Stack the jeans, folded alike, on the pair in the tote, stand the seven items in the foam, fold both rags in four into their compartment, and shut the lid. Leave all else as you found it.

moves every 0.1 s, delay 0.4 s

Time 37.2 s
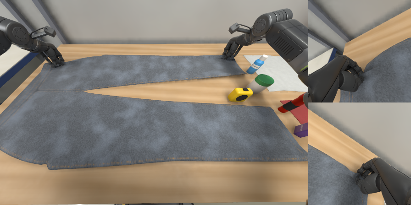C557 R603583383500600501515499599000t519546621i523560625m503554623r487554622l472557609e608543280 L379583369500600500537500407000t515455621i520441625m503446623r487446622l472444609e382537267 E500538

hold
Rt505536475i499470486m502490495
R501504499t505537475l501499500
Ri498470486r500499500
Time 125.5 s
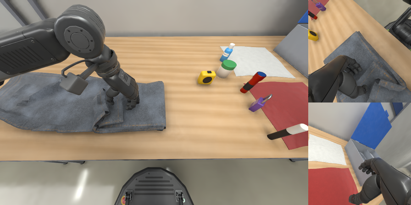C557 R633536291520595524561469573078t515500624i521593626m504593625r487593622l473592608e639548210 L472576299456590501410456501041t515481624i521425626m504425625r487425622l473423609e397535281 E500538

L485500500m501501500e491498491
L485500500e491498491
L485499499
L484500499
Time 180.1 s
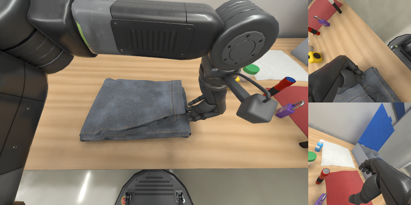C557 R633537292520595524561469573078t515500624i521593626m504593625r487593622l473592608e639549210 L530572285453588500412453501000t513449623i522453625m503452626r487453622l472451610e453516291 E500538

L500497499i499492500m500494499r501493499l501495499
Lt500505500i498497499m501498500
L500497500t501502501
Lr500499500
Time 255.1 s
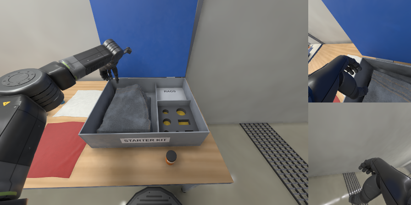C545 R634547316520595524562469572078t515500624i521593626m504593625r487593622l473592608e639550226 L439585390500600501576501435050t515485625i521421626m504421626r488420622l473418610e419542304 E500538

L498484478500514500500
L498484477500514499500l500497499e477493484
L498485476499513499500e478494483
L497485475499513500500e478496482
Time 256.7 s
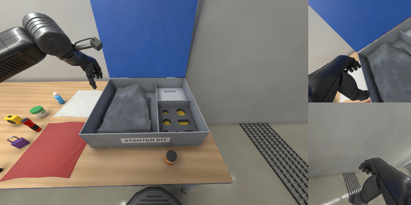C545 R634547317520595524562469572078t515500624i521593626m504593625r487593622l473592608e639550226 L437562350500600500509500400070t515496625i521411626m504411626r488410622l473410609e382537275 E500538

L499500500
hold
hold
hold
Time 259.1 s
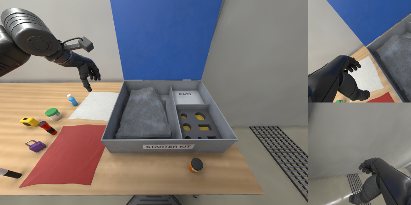C545 R635548316520595524562469572078t515500624i521593626m504593625r487593622l473592608e639549226 L437561344500600500502500400070t515496625i521411626m504411626r488410622l473410609e379538272 E500538

hold
hold
hold
L504500498500502500500
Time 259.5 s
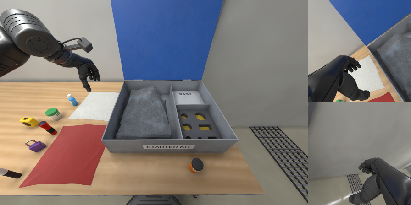C545 R634547317520595524562469572078t515500624i521593626m504593625r487593622l473592608e640550226 L436561344500600499502499400070t515496625i521411626m504411626r488410622l473410609e379538271 E500538

L509500495500503500500
L517500492500506500500
L523500490500508500500
L529501488500509500500
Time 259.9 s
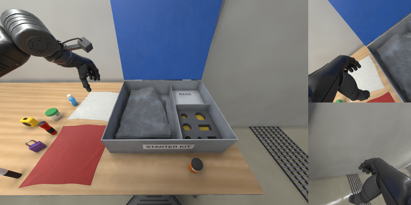C545 R634547317520595524562469572078t515500624i521593626m504593625r487593622l473592608e639550226 L436561344500600500502500400070t515496625i521411626m504411626r488410622l473410609e378538271 E500538

L532501486500510500500
L534502486500511499500
L534502486500512499500
L533502486500511500500e510493510
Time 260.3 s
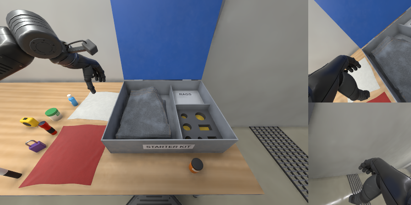C545 R634547317520595524562469572078t515500624i521593626m504593625r487593622l473592608e639550226 L444561341500600500493500400070t515496625i521411626m504411626r488410622l473410609e380538273 E500538

L534501486500511500500
L534501487500511500500
L534502487500512499500
L534502487500512499500
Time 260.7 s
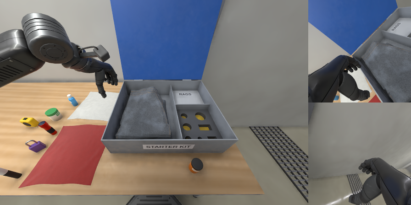C545 R634547317520595524562469572078t515500624i521593626m504593625r487593622l473592608e639550226 L458562335500600500477500403070t515496625i521411626m504411626r488410622l473410609e383537277 E500538

L534502487500511500500
L533502487500511500500
L534502487500511500500
L534502487500511499500
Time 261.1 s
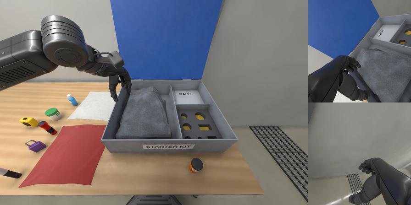C545 R634547317520595524562469572078t515500624i521593626m504593625r487593622l473592608e639550226 L470563331500600500464500407070t515496625i521411626m504411626r488410622l473410609e388534283 E500538

L534502488500511499500e521495514
L533502488500511500500
L534502488500510500500
L534504488500510500500
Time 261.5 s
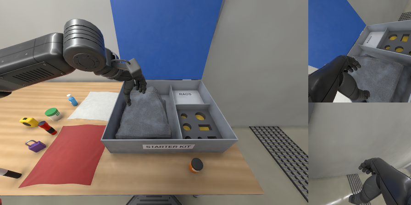C545 R634547317520595524562469572078t515500624i521593626m504593625r487593622l473592608e639550226 L486564325500600500448500415070t515496625i521411626m504411626r488410622l473410609e396534289 E500538

L534503489500510499500
L534503489500510499500
L534503488500509499500
L534503488500510500500e531497511
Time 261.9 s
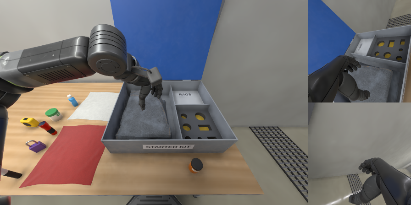C545 R634548317520595524562469572078t515500624i521593626m504593625r487593622l473592608e639550226 L501566320499600500436499423070t515496625i521411626m504411626r488410622l473410609e405532296 E500538

L534503489500510500500e531496509
L534503489500510500500
L533503489501509499500
L529503490501508499500
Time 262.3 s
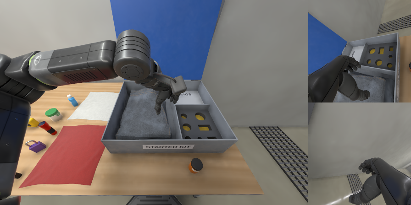C545 R634548317520595524562469572078t515500624i521593626m504593625r487593622l473592608e639550226 L513567316500600500427500432070t515496625i521411626m504411626r488410622l473410609e417533301 E500538

L525502492500507499500
L518501494500506499500
L512501496
L505500497500502500500
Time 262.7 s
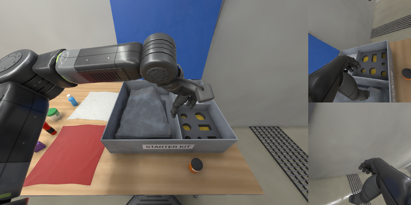C545 R633547316520595524562469572078t515500624i521593626m504593625r487593622l473592608e639550227 L527569311499600500418499443070t515496625i521411626m504411626r488410622l473410609e429531304 E500538

hold
hold
hold
hold
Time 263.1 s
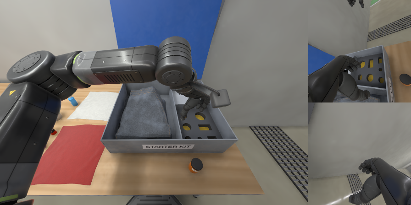C545 R633547317520595524562469572078t515500624i521593626m504593625r487593622l473592608e639550227 L536570309500600500414500450070t515496625i521411626m504411626r488410622l473410609e436533306 E500538

L500500496500502500500t500498500i500501500m500503500r500503500l499501500
L502501492500504500500t500496500m500501500
L504502486500507500500t501479499i500510500m500506499
L505503482500510499500t500499500i500502500m500501500
L506505479500513499500t501485498i500508499m500505499
L506507477500514500500t499509500i500497500m500499500l499495499
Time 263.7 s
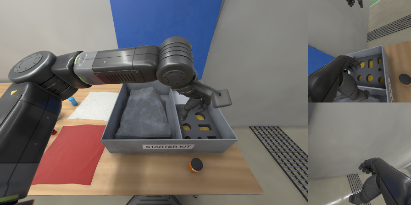C545 R633547317520595524562469572078t515500624i521593626m504593625r487593622l473592608e639550227 L537570308500600500413500451070t515495625i521411626m504411626r488411622l473411609e437533306 E500538

L506509477500514500500e508506502
L506510479500515500500
L505512480500515500500t500505500l500501500
L504513481500515500500l500501500
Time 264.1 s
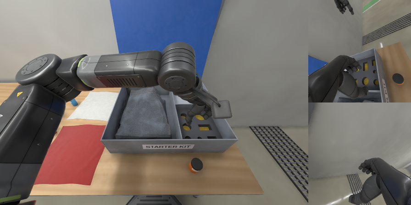C545 R633547317520595524562469572078t515500624i521593626m504593625r487593622l473592608e639550227 L539571302500600500407500463055t515486625i521416626m504415625r488413622l473414610e438535307 E500538

L502514484500513500500
L501515485500512500500
L501517486500510499500
L502519486500509499500
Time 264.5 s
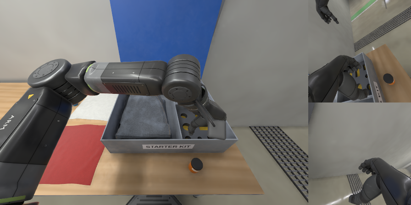C545 R633547316520595524562469572078t515500624i521593626m504593625r487593622l473592608e639550227 L542576293500600500401500483063t515492625i521414626m504414625r488413622l472410609e441538308 E500538

L501522488500508500500
L501524488500508500500
L500526489500508500500
L500527490500508500500e504516500
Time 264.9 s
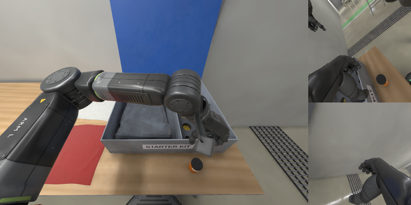C545 R633547316520595524562469572078t515500624i521593626m504593625r487593622l473592608e639550227 L543582287500600500400500501064t515493625i521414626m504414625r488413622l472411609e443544309 E500538

L500526492500507500500e503515500
L499522494500506500500e503513500
L499517496500505500500e502512500
L499511498e502508500
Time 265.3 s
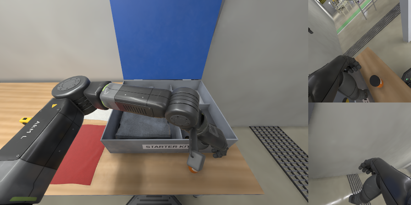C545 R633547316520595524562469572078t515500624i521593626m504593625r487593622l473592608e639550227 L544592282500600500401500512064t515493625i521414626m504414625r488413622l472411609e445551309 E500538

L499505499e501504500
L499502499e501501500
hold
hold
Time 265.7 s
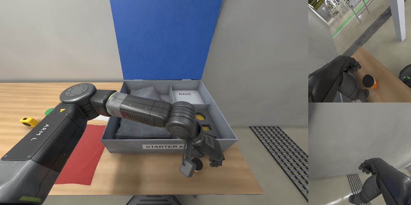C545 R633547317520595524562469572078t515500624i521593626m504593625r487593622l473592608e639550227 L544602280500600500402500521064t515493625i521414626m504414625r488413622l472411609e446557309 E500538

hold
L499502500i500499500r500503500l500503500
L499505500t501488500i500505500m500503500
L499509500t500499500i500501500m500502501r500502500
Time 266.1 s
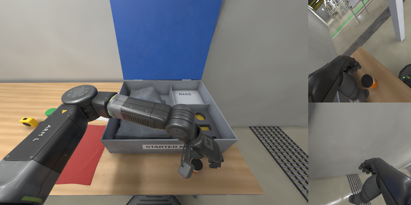C545 R633547317520595524562469572078t515500624i521593626m504593625r487593622l473592608e639550227 L544604280500600500402500522064t515493625i521414626m504414625r488413622l472411609e446558309 E500538

L499511500500501500500t500492500i500504500m500503500r500501500
L499513501t500503500i500500499m500501500
L499513501
L499513501i500499500
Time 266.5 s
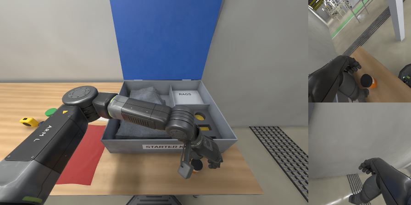C545 R633548317520595524562469572078t515500624i521593626m504593625r487593622l473592608e639550227 L544605280500600500402500522062t515491625i521414626m504415625r488415622l472414609e446559309 E500538

L500512500
L499510500
L499508500
hold
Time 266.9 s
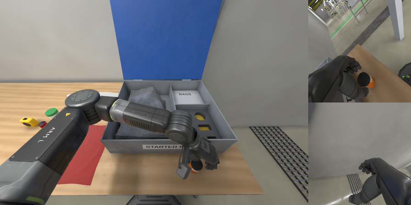C545 R633548317520595524562469572078t515500624i521593626m504593625r487593622l473592608e639550227 L544611280500600500403500523057t515488625i521417625m504417625r488416622l472414609e445562309 E500538

hold
hold
hold
hold
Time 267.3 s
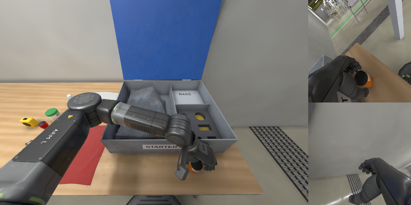C545 R633548317520595524562469572078t515500624i521593626m504593625r487593622l473592608e639550227 L544615280500600500403500523058t515489625i521416626m504417625r488416622l472414609e445565308 E500538

Lt500496500i500505500m500505500r500505500l500506500
hold
Lm500505500r500505500l500506500
Lt500496500i500505500m500505500r500505500l500506500
Lt500496500i500505500m500505500r500505500l500506500
Lt500496500i500506500m500505500r500505500l500506500
Lt499495500i500506500m500505500r500505500l500506500
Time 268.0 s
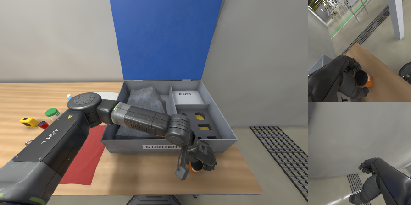C545 R633548317520595524562469572078t515500624i521593626m504593625r487593622l473592608e639550227 L544615280500600500403500523052t515487625i521420626m504421625r488419622l472419609e445565308 E500538

Lt499495500i500506500m500505500r500505500l500505500
Lt500499500i500502500m500501500r500506500l500504500
Lt501492498i500504499m500501499
Lt501485497i500507498m500503499
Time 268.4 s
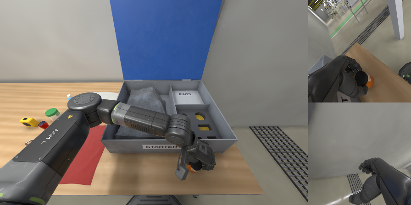C545 R633548317520595524562469572078t515500624i521593626m504593625r487593622l473592608e639550227 L544615280500600500403500523043t516483625i521425626m504426625r488424622l473425609e445565308 E500538

Lt502481496i500509498m500504499
Lm500505499
Lt501482496i499511497m500507498r499502500l500502500
hold
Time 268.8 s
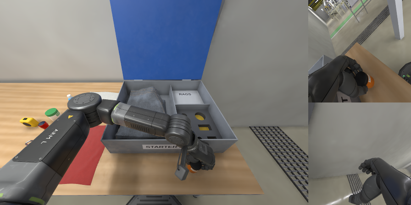C545 R633548317520595524562469572078t515500624i521593626m504593625r487593622l473592608e639550227 L544615280500600500403500523039t515482625i521428626m504428626r488432622l473431609e445565308 E500538

Lr500502500
hold
hold
L499494500
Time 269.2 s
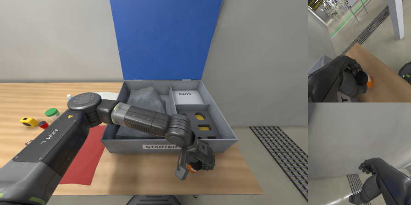C545 R633548317520595524562469572078t515500624i521593626m504593625r487593622l473592608e639550227 L544615280500600500403500523037t515480624i521428626m504428626r488433622l473431609e445565308 E500538

L499489499
L499481499
L499476499
L499471500500499499500
L499467500e502479501
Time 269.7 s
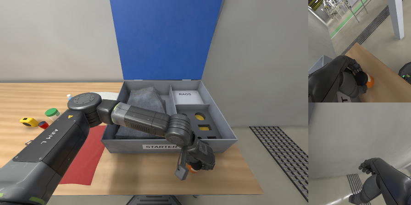C545 R633548317520595524562469572078t515500624i521593626m504593625r487593622l473592608e639550227 L544615280500600500403500523037t515480624i521428625m504428625r488435622l473433609e445565308 E500538

L499465500500498500500
L500463500500496500500
L500461503500494500500
L499460506500492500500
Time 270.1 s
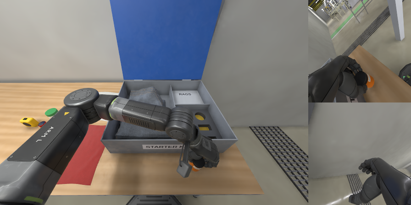C545 R633548317520595524562469572078t515500624i521593626m504593625r487593622l473592608e639550227 L544606280500600500403500522037t515480624i521428625m504428625r488435622l473433609e445560309 E500538

L499461509500491500500
L499467510500490500500
L500477513500489500500
L499487515500489500500e498486498
